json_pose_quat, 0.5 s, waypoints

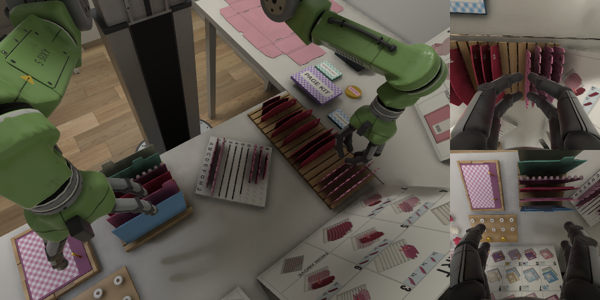R 453 -323 230, 0 0 -100, 0 100 0, 126, tips 18 -74 147, 18 74 147, -18 74 147, -18 -74 147. L 556 236 85, 6 -11 -99, 100 0 6, 6, tips 19 11 146, 18 -11 146, -18 -11 147, -18 11 146. Base. Camera 643 -239 654, -41 31 -86, 56 83 4
{"right": {"position": [0.453, -0.323, 0.230], "rotation": [0.001, 0.000, -1.000, 0.000], "gripper": 0.126, "thumb": [0.018, -0.074, 0.147], "index": [0.018, 0.074, 0.147], "middle": [-0.018, 0.074, 0.147], "ring": [-0.018, -0.074, 0.147]}, "left": {"position": [0.556, 0.236, 0.085], "rotation": [0.059, 0.708, 0.704, -0.017], "gripper": 0.006, "thumb": [0.019, 0.011, 0.146], "index": [0.018, -0.011, 0.146], "middle": [-0.018, -0.011, 0.147], "ring": [-0.018, 0.011, 0.146]}, "base": [0.000, 0.000, 0.000]}

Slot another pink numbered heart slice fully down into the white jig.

{"left": {"position": [0.563, 0.235, 0.075], "index": [0.018, -0.011, 0.147], "middle": [-0.018, -0.011, 0.146]}}
